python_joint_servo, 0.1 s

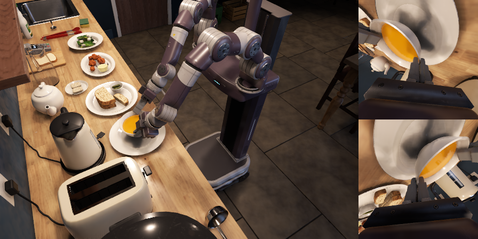R joints -32 4 80 52 -83 22 140, 549 17 1001, 71 1 -71, 39 83 41, 7. L joints 8 38 23 80 65 35 -70, 596 145 999, 39 -47 -79, 25 88 -41, 5. Torso joints 769. Camera 748 788 1762, -33 -60 -73, -88 48 0
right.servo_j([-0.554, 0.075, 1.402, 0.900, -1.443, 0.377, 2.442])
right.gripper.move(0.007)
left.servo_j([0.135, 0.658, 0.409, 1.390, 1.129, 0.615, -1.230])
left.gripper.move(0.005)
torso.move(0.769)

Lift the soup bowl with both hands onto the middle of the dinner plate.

right.servo_j([-0.553, 0.074, 1.452, 0.859, -1.480, 0.371, 2.478])
right.gripper.move(0.000)
left.servo_j([0.138, 0.674, 0.423, 1.376, 1.152, 0.605, -1.255])
left.gripper.move(0.000)
